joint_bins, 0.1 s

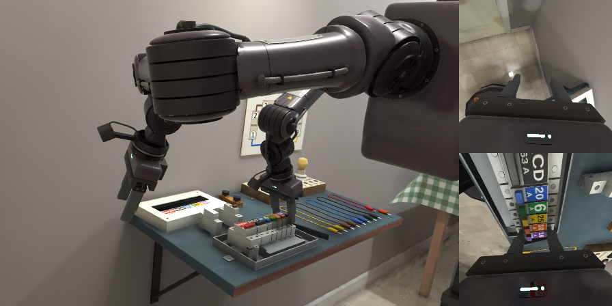R joints 95 -6 -128 90 -72 7 -85, 389 -46 69, 1 -35 -94, 100 0 1, 43. L joints 26 79 -33 114 -75 -27 5, 445 406 158, 30 14 -94, 90 -36 24, 63. Torso joints 794. Base. Camera -228 791 458, 70 -68 -22, -67 -73 12

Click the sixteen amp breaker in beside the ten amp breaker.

126 127 127 126 129 127 127 70 129 127 128 127 127 128 128 146 128 128 128 128
